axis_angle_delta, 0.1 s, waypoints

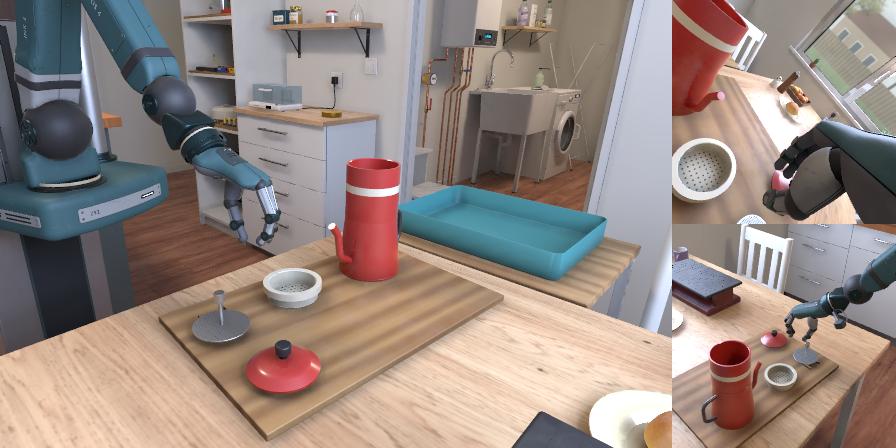R 522 -54 900, 14 -7 -99, 99 -8 15, 27, tips 15 26 124, 21 68 125, 4 68 125. Camera 888 -608 1162, -36 87 -35, 92 39 2

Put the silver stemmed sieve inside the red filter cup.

position: -1.0 -2.2 -1.0; rotation: 0.26 0.10 -0.96 5.0; gripper: 2.7; thumb: 0.0 0.0 0.0; index: 0.0 0.0 0.0; middle: 0.0 0.0 0.0
